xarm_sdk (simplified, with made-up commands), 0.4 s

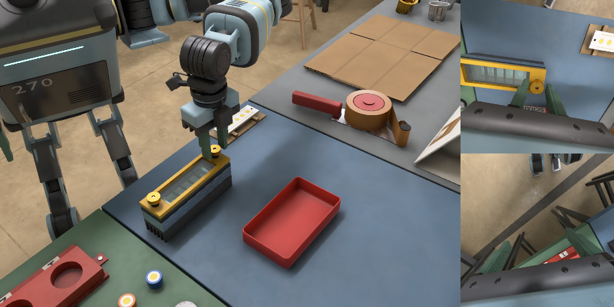R 394 -177 157, 0 0 -100, 0 100 0, 110. L 505 266 107, 0 0 -100, -34 94 0, 34. Base. Camera 1181 37 715, -70 27 -66, 40 91 -5
right.set_servo_cartesian([393.9, -177.5, 156.8, 180.0, 0.0, 180.0])
right.set_gripper_position(850)
left.set_servo_cartesian([505.3, 265.5, 106.7, -179.9, 0.1, -160.1])
left.set_gripper_position(261)
base.move(0.0, 0.0, 0.0)

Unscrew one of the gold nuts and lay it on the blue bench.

right.set_servo_cartesian([394.1, -177.4, 157.1, 180.0, 0.0, 180.0])
left.set_servo_cartesian([505.4, 265.7, 106.5, -179.9, 0.1, -210.2])
left.set_gripper_position(153)
